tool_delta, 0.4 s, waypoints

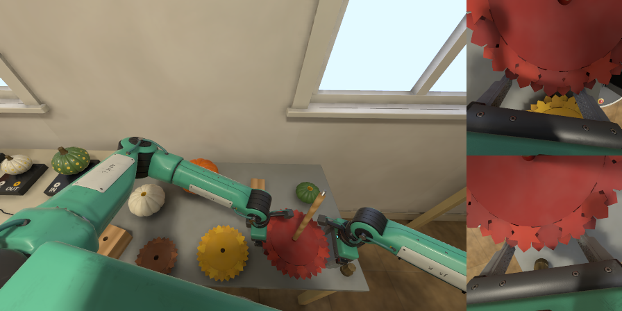R 323 695 218, -17 98 3, 21 1 98, 100. L 102 694 267, 16 99 -1, -18 1 -98, 100. Base. Camera 792, 0 72 69, 100 0 0

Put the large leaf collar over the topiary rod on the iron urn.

R483500496500501501499 L483501496499501502499 B500500500
